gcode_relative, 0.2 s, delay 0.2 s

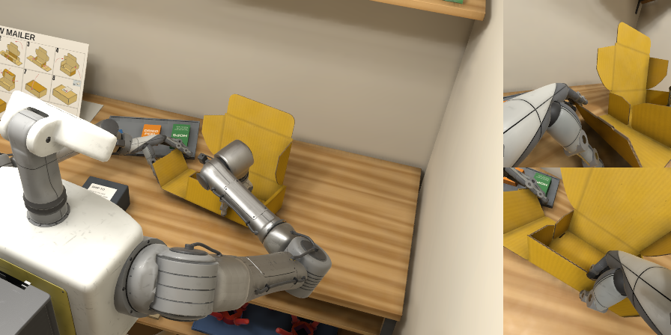R 623 -40 858, -37 10 -92, 93 -4 -37, 0, tips 18 45 132, 24 60 134, 6 61 133, -11 61 131. L 731 195 836, 0 -76 -65, -96 20 -22, 104, tips 9 10 133, 25 -112 135, 6 -113 136, -11 -113 131. Base. Camera -461 -586 2111, 68 30 -67, 45 -89 6

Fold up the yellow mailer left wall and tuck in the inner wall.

T1 G91 G1 X0.0 Y0.0 Z0.0 A0.0 B0.0 C0.0 S2.9
T1 M100 (thumb) -0.1 -2.6 1.1
T1 M100 (index) 0.0 -1.4 -0.2
T1 M100 (middle) 0.0 -1.6 0.6
T2 G91 G1 X0.0 Y-15.7 Z0.0
